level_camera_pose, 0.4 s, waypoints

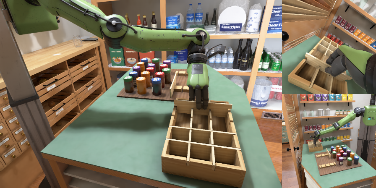R 179 319 504, 6 99 -8, -31 -6 -95, 0, tips 15 39 124, 25 53 126, 6 53 125, -10 41 58. Base. Camera 1293, -4 46 89, 100 8 0
R545580376506599492469494405000t500500500i500500500m500500500r500500500 B500500500

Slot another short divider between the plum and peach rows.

R545587376t504519492i497489495m499490495
